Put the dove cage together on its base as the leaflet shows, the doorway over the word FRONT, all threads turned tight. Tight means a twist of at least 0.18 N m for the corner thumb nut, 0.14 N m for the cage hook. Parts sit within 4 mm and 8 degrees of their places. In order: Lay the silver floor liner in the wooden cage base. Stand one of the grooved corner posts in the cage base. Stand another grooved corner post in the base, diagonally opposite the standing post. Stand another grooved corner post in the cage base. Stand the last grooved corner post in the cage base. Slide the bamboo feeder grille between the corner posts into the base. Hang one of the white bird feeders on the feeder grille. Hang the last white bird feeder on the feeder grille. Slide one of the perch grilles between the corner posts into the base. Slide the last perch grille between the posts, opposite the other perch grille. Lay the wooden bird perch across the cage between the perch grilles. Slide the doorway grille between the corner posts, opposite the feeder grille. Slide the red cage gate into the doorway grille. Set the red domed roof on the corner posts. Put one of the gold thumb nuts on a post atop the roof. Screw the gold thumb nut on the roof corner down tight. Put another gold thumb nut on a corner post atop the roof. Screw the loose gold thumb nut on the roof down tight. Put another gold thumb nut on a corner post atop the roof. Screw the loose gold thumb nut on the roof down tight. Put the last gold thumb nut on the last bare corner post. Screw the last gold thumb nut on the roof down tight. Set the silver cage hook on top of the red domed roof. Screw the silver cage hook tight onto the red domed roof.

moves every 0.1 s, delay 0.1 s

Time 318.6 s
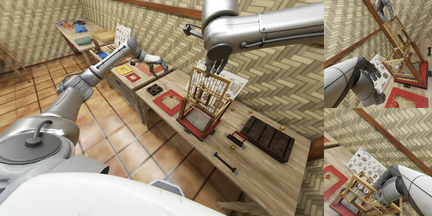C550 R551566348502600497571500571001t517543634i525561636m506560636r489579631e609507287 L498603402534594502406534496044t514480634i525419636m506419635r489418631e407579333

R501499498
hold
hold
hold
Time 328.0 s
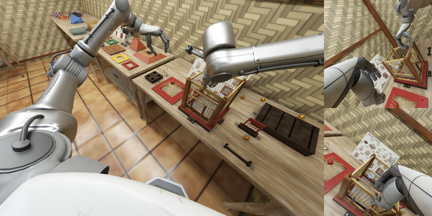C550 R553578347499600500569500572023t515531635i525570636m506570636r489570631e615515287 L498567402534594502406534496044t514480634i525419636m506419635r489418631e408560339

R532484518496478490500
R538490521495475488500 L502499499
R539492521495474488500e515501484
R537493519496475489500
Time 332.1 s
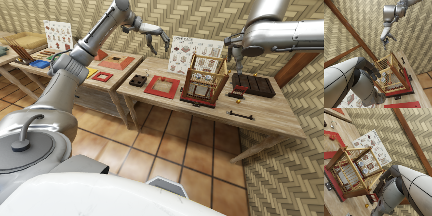C550 R583566364532595497507500600073t509490633i516610635m506547581r489543572e628512275 L498566403534594502406534496044t514480634i525419636m506419635r489418631e410560339

hold
hold
hold
hold
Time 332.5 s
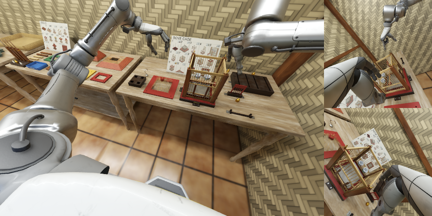C550 R583566364532595497508500600073t509490633i516610635m506547581r489543572e627512274 L498566403534594502406534496044t514480634i525419636m506419635r489418631e409560339

hold
hold
hold
hold
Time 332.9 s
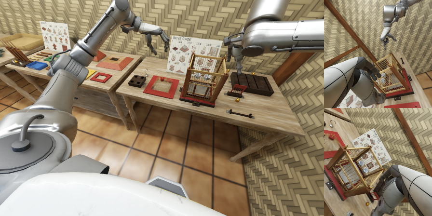C550 R583566364532595497507500600073t509490633i516610635m506547581r489543572e627512274 L498566403534594502406534496044t514480634i525419636m506419635r489418631e409560339

hold
Re501510504
Re504521507
Re505527508
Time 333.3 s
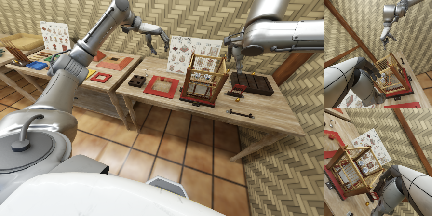C550 R583566364532595497507500600073t509490633i516610635m506547581r489543572e627513274 L498565403534594502406534496044t514480634i525419636m506419635r489418631e409560339

Re503525508
hold
hold
hold
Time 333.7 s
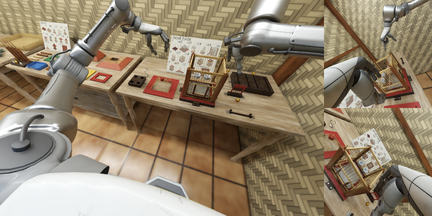C550 R583566364532595497507500600073t509490633i516610635m506547581r489543572e629522276 L498566402534594502406534496044t514480634i525419636m506419635r489418631e408560339

hold
hold
R506502502494498497500t501504501i500498501
R513504506488497494500t501507501i500495501
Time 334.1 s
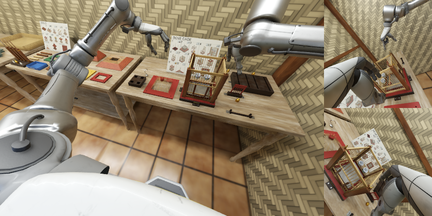C550 R583566364532595496507501600072t509490633i516610635m506547581r489543572e629522276 L498566403534594502406534496044t514480634i525419636m506419635r489418631e408560339

R519506511482495491500t502510500i500492500
R523509514478494489500t502510500i500491500
R527510514479491487500t502510500i500491500
R529511514483488486500t502510500i500490500
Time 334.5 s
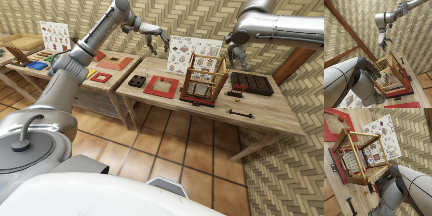C550 R593570369547584473501529596055t511502634i517600636m506547581r489543572e621520283 L498566403534594502406534496044t514480634i525419636m506419635r489418631e408560339

R532511513490484486500t502510500i500490500
R535512512497480487500t501504500i500496500
R537513511503477488500t500508500i500493500m500500499r500500499
R537513510508473490500t500499500i499500500r500501500e527512479
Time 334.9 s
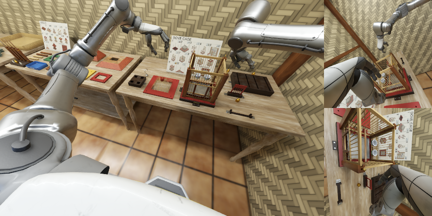C550 R608574375568570478485543589040t512512634i517590636m506547581r489543571e618523287 L498566402534594502406534496044t514480634i525419636m506419635r489418631e409560339

R534511508511472494500t500502500i499497500
R531510506512472498500t500505500i501492499r500500499
R527508504513472502500t501518498i502480497m500500497r500500497
R524507503514472506500t500499500i500501500m500500501r500499500
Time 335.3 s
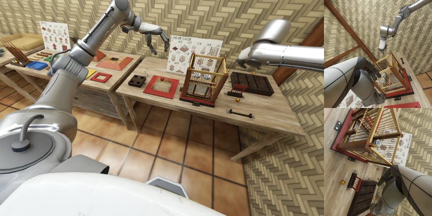C550 R621579382574565518452532582031t513517634i517582635m506547580r489544571e632528275 L498565402534594502406534496044t514480634i525419636m506419635r489418631e408559339

R523506502514472508500t499495500
R522506502513472508500m500500502r500500502e520509467
R518506501511477507500e511502480
R513506501509482506500
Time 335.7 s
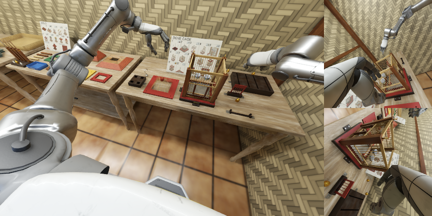C550 R630582385552564556421512560034t513516634i516585636m506547580r489543571e643534259 L498565403534594502406534496044t514480634i525419636m506419635r489418631e408560339

R511506501508484506500e501496496
R512511501507486505500e502511499
R510520501507488504500
R506530500506489503500
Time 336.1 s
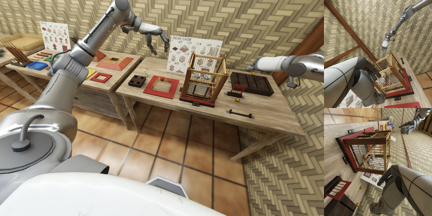C550 R635587387533560573409500542035t513516634i516586636m506547580r489543571e645535255 L498566403534594502406534496044t514480634i525419636m506419635r489418631e408560339

R505539499503492502500
R502544500502495502500e496543507
R500547499
R499541499
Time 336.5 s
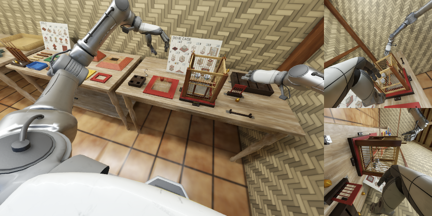C550 R636604388523557579405494532035t513516634i516586636m506547580r489543571e646553255 L498565403534594502406534496044t514480634i525419636m506419635r489418631e408559339

R499530499
R499518498
hold
R499500499
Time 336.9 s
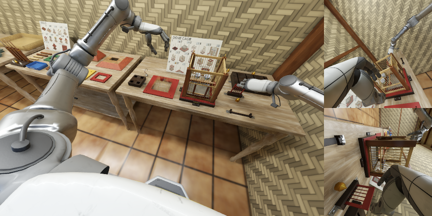C550 R636616387523557579405494532035t513516634i516586636m506547580r489543571e644564256 L498565402534594502406534496044t514480634i525419636m506419635r489418631e408559339

hold
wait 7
R499498499
R498498499
R497498499
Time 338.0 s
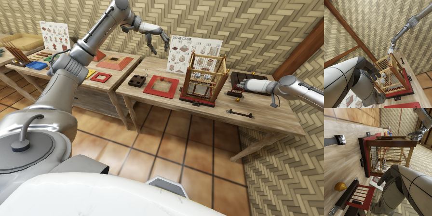C550 R636616387523557579405494532035t513516634i516586636m506547580r489543571e644564256 L498565402534594502406534496044t514480634i525419636m506419635r489418631e408559339

hold
hold
hold
R501500503497500500500
R501502506494500501500
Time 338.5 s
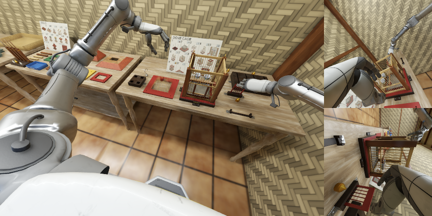C550 R636616387523557579405494532035t513516634i516586636m506547580r489543571e644563257 L498565402534594502406534496044t514480634i525419636m506419635r489418631e408559339

R500503508493500502500
R501506508494500502500
R502509508
R502512508e487509518
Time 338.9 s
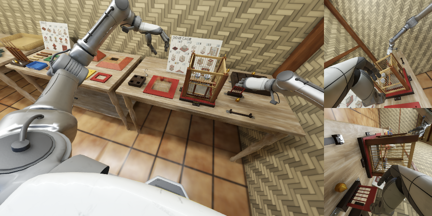C550 R636618391521565573405495532035t513516634i516586636m506547580r489543571e641564263 L498565402534594502406534496044t514480634i525419636m506419635r489418631e408559339

R502509508e487507517
R502502508
R502500507
R502498506
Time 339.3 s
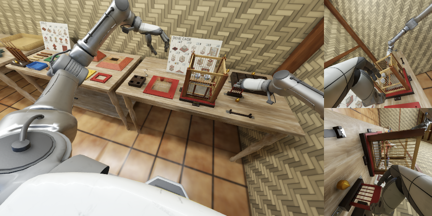C550 R638623395521565573405495532035t513516634i516586636m506547580r489543571e637567269 L498566402534594502406534496044t514480634i525419636m506419635r489418631e408560339

R500499503
R501499503500500500500
hold
R500499502
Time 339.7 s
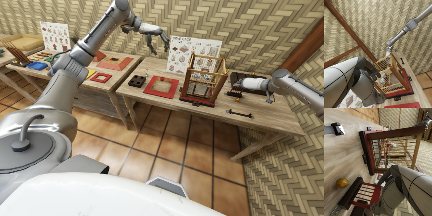C550 R638623397521566572406495533034t513516634i516586636m506547580r489543571e635568271 L498565403534594502406534496044t514480634i525419636m506419635r489418631e408560340

Rt500500501
R500500499500500500500
hold
R500500500
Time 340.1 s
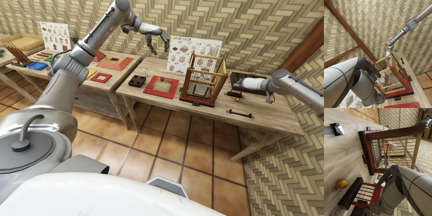C550 R638623396522566572406495533034t513516634i516586636m506547580r489543571e636568271 L498566403534594502406534496044t514480634i525419636m506419635r489418631e409560339

hold
R499499499500500500500
hold
R500499499
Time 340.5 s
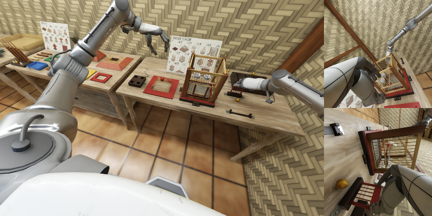C550 R638623396522566572406495534034t513516634i516586636m506547580r489543571e636567270 L498566403534594502406534496044t514480634i525419636m506419635r489418631e408560339

hold
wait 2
R499499499500500500500t500499499
hold
hold
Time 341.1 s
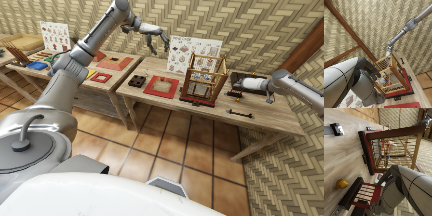C550 R638623396522566572406495534034t513516634i516586636m506547580r489543571e636567270 L498566403534594502406534496044t514480634i525419636m506419635r489418631e408560339

hold
Rt499497500i500503500
R500498500501499500500t499492500i500506500
R500498501501498500500t498488500i500509500
Rt498488500i500510500
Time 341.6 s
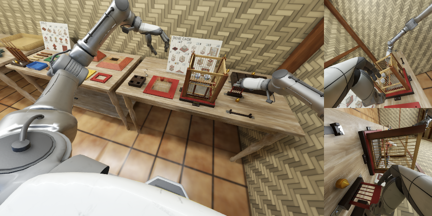C550 R638623396522566572406495533039t512513634i516589636m506547580r489543571e636568270 L498566402534594502406534496044t514480634i525419636m506419635r489418631e408560339

R499499499t498489500i500511500
Rt499492500i500510500
hold
hold
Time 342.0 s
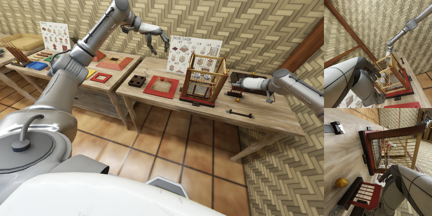C550 R638623397521566573405495532061t510498634i516603636m506547580r489543571e635568271 L498566402534594502406534496044t514480634i525419636m506419635r489418631e408560339

hold
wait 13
R501498501
R502498504501501499500
R501499503
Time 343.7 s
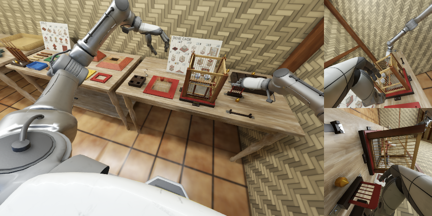C550 R639623397521565573405495532064t510496634i516606636m506547580r489543571e635568271 L498566402534594502406534496044t514480634i525419636m506419635r489418631e408560339

R500499500
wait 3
Rt500502500
Rt501505500i500496500
Rt501505500
Rt501505500
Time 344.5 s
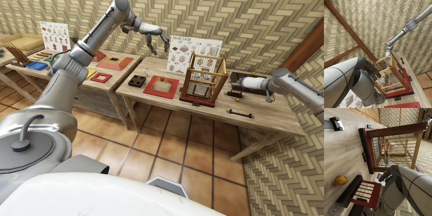C550 R639623398522565573406495533059t510500634i516603636m506547580r489543571e634568272 L498566402534594502406534496044t514480634i525419636m506419635r489418631e408560339

Rt501505500i500497499
Rt501505500
Rt501505500i500496500
Rt501505500i500494500
Rt501505500i500494500
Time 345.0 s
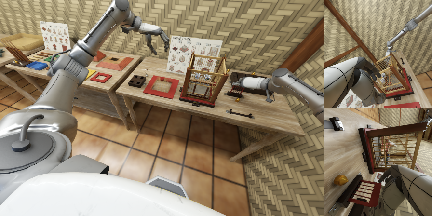C550 R639623398522565573406495533050t511507634i516598635m506547580r489543571e634568272 L498566402534594502406534496044t514480634i525419636m506419635r489418631e408560339

Rt500503500i500497500
Rt500509500i500493501m500500498r500500498
Rt501514500i501487501m500500496r500500497
Rt501516499i501485500r500500497
Rt501515500i501485500m500500497r500500497
Rt501515500m500500497r500500497
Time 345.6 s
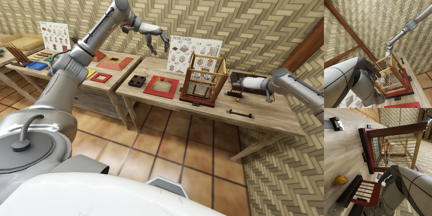C550 R639623398522565573406495533047t512509634i516596636m506547577r489544568e634568272 L498566402534594502406534496044t514480634i525419636m506419635r489418631e408560339

Rt501515499m500500497r500500497
Rt501515499m500500497r500501497
Rt501515499m500500497r500501497
Rt501515499m501500497r500501497
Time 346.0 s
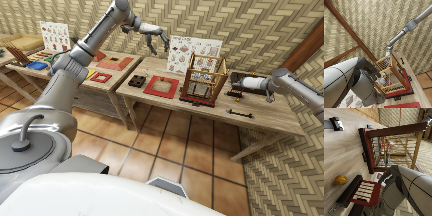C550 R639623398522565573406495533047t512509634i516596636m506547573r489544564e634568272 L498566402534594502406534496044t514480634i525419636m506419635r489418631e408560339

Rt501515499m501500497r500501497
Rt501515499m500500497
Rt501515499m500501498r500501498
Rt501515499m500501498r500501499
Rt501515499
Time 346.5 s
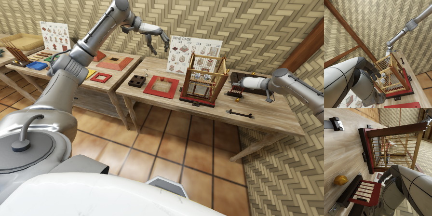C550 R639623398522565573406495533047t512509634i516596636m507548568r489546560e634568272 L498566402534594502406534496044t514480634i525419636m506419635r489418631e408560339

Rt501515499
Rt501515499
Rt501515499
R499497499t501515499 L499500498500499500500
R499488499t501515499 L496502493500495500500
R499475498t501515499 L493505487500491500500
R499461498t501515499 L489509481500486500500
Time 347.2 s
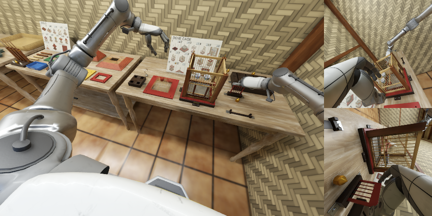C550 R639621398522565573406495533047t512509634i516596636m507548567r489546560e634567271 L497566401534594503406534493044t514480634i525419636m506419635r489418631e406560337

R499451498t501515499e504474501 L487512477500482500500
R498448498t501515499e504471501 L487513475500481500500
R499446499t501515499e502472501 L488512476500483499500
R500446499t501515499e499474503 L491510481500487499500
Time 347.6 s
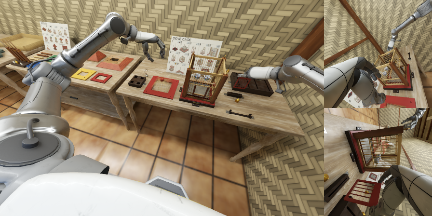C550 R639602398522565573406495533047t512509634i516596636m507548567r489546560e638556270 L492571393532594511411533470044t514480634i525420636m506419635r489418631e391562328

R500445500t501515499e498473505 L495505487500491500500
R500447499t501515499e497474506 L498504493500495500500
R500447499t501515499e495475505 L499501497
R498447498t501515499e494475504
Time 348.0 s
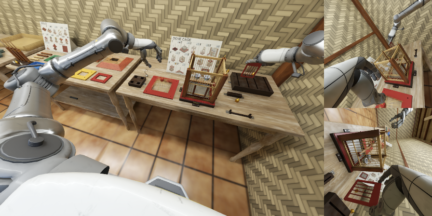C550 R639580398522565573406495533047t512509634i516596636m507548567r489546560e639544269 L490575388530594516416534457044t514480634i525420636m506419635r489418631e383563323

R495449497t501515499
R491454495t501515499
R486461492501500500500t501515499
R479469490502500500500t501515499
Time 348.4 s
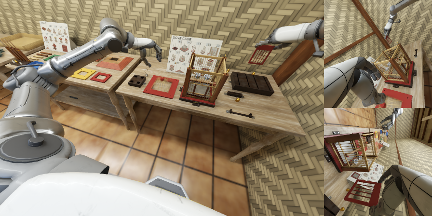C550 R637557398522565573406495533047t512509634i516596636m507548567r489546560e637533269 L489574388530594516416534457044t514480634i525420636m506419635r489418631e383563322

R473475488t501515499e503483489
R466483485502500499500t501515499
R460488482503499499500t501515499
R455494480503499499500t501515499
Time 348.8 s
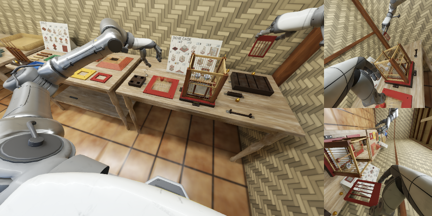C550 R626546393523563574406495533047t512509634i516596636m507548567r489546560e640525262 L489574388530594516416534457044t514480634i525420636m506419635r489418631e383563322

R453498479503500499500t501515499
R451500478504500499500t501515499
R450501478504499500500t501515499 L500499499
R449501478503499500500t501515499
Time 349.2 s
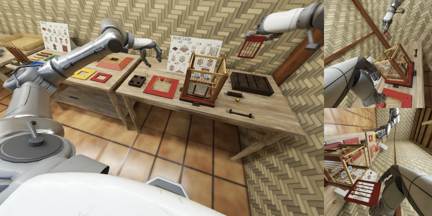C550 R606545385525558577406496533047t512509634i516596636m507548567r489546560e642520254 L489574388530594516416534457044t514480634i525420636m506419635r489418631e383563323

R450501478503499499500t501515499
R450501478503499499500t501515499
R451500479503500500500t501515499
R452501479504500500500t501515499
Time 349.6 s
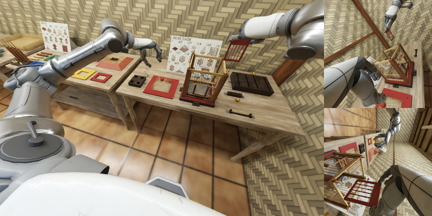C550 R584545375525555580405496532047t512509634i516596636m507548567r489546560e643523254 L489574388530594516416534457044t514480634i525420636m506419635r489418631e383563323

R455504480504499499500t501515499
R462511483t501515499
R469519486502500500500t501515499
R478529490502500500500t501515499
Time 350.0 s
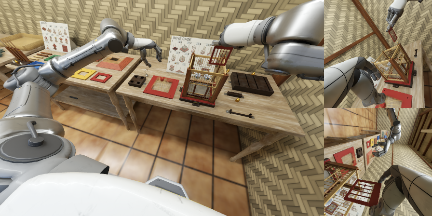C550 R565547367525551583405495532047t512509634i516596636m507548567r489546560e642530261 L489574388530594516416534457044t514480634i525420636m506419635r489418631e384563323

R486537493t501515499e498531511
R493544496t501515499
R498548498t501515499
R501544500t501515499
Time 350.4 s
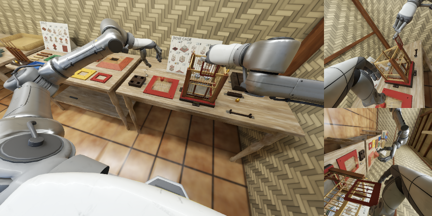C550 R557563364525549583405495532047t512509634i516596636m507548567r489546560e641544266 L489575388530594516416534457044t514480634i525420636m506419635r489418631e384563323

R502534503t501515499
R502522507t501515499
R504513510t501515499
R505508513t501515499
